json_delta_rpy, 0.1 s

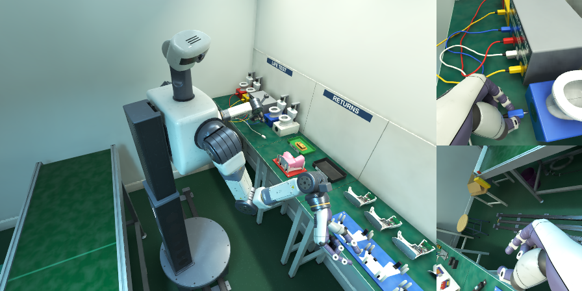R 213 -652 250, 27 -92 -28, -88 -12 -45, 12, tips 15 28 124, 15 66 125, 6 43 74, -10 41 66, -22 39 59. L 703 242 43, 52 -24 -82, -5 -97 25, 2, tips 17 -35 124, 16 -59 125, 6 -45 63, -10 -43 56, -22 -42 51. Base. Camera -254 -710 894, 42 66 -63, 84 -55 -2

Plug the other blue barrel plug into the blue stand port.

{"left": {"position": {"x": 2.0, "y": -0.5, "z": 0.2}, "grip": 0.00}}
